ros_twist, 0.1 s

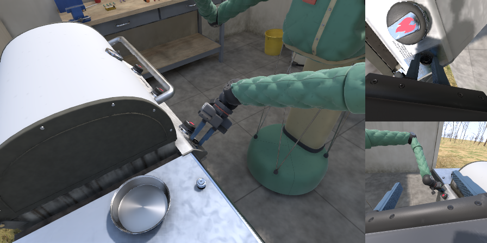R 495 -252 1246, 27 96 -7, 92 -23 32, 110. L 787 99 886, 77 0 -64, -50 63 -60, 25. Camera 1035 541 1456, -30 -66 -69, -87 49 -9

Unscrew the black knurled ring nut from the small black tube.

right_twist: {linear: {x: 0.000, y: 0.000, z: 0.000}, angular: {x: 0.00, y: 0.00, z: 0.00}}
right_gripper: {position: 0.110}
left_twist: {linear: {x: 0.000, y: 0.007, z: 0.003}, angular: {x: -1.60, y: -0.01, z: 1.35}}
left_gripper: {position: 0.000}
